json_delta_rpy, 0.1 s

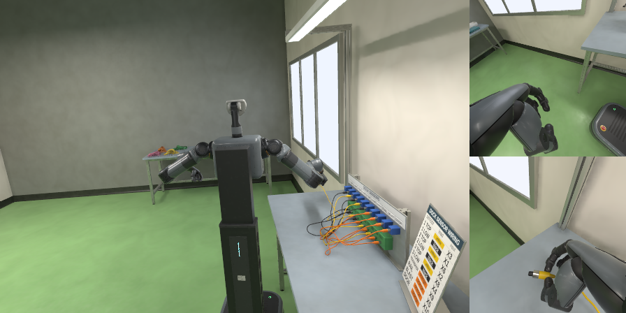R 498 -482 115, 21 40 -89, 53 -81 -24, 1, tips 16 33 107, 25 56 109, 6 45 63, -14 43 57. L 381 412 195, -38 -16 -91, -89 35 31, 13, tips 18 -26 108, 26 -67 108, 6 -44 75, -13 -41 67. Base. Camera -1665 -356 849, 95 21 -22, 20 -98 -9

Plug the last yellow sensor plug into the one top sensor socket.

{"right": {"position": {"x": -4.8, "y": 0.3, "z": 9.6}, "rotation": {"roll": 0.1, "pitch": 0.7, "yaw": 7.0}, "grip": 0.00}, "left": {"grip": 0.14}}
